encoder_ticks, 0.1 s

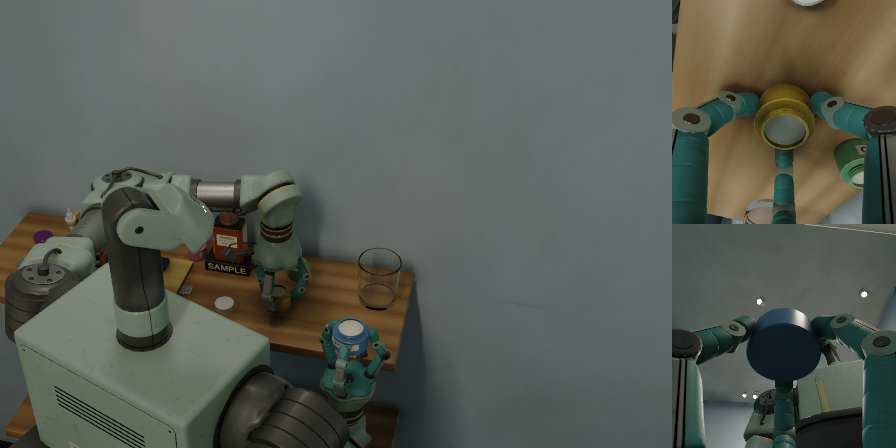R joints 11 7 -35 83 -25 113 -115, 373 -101 158, 0 0 100, -71 71 0, 52, tips 0 -34 146, 29 17 146, -30 18 146. L joints 77 31 -80 95 -139 116 100, 517 146 27, -1 0 -100, 23 97 0, 49, tips 0 33 147, 27 -16 147, -29 -17 147. Torso joints 400. Base. Camera -537 -597 1165, 69 40 -60, 53 -85 3
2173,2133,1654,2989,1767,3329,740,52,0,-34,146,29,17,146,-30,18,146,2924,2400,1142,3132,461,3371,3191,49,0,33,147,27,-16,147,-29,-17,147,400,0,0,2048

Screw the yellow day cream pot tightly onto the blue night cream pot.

2173,2133,1654,2990,1767,3329,740,37,0,-13,139,6,1,135,-6,1,135,2943,2402,1144,3138,470,3386,3188,32,0,23,144,17,-10,143,-17,-10,143,400,0,0,2048
